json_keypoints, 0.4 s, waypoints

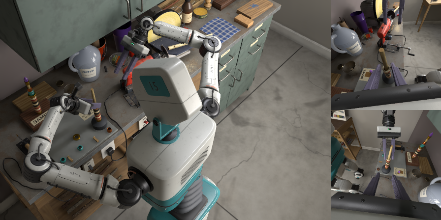R 488 -194 257, 6 66 -74, 100 -8 0, 44. L 512 -34 175, 11 -69 -71, -99 -17 1, 37. Base. Camera -377 598 1436, 38 -50 -78, -78 -63 2
{"right": {"points": [481.9, -274.2, 346.0, 456.6, -191.8, 256.5, 520.4, -197.0, 256.7]}, "left": {"points": [498.0, 49.5, 259.8, 483.7, -38.6, 174.8, 539.9, -29.0, 174.5]}, "base": [0.0, 0.0, 0.000]}

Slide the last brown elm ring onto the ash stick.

{"right": {"points": [482.4, -273.0, 346.1, 456.9, -191.1, 256.2, 520.7, -196.3, 256.2]}, "left": {"points": [498.2, 103.6, 262.0, 483.0, 15.6, 177.0, 539.3, 24.4, 177.0]}}
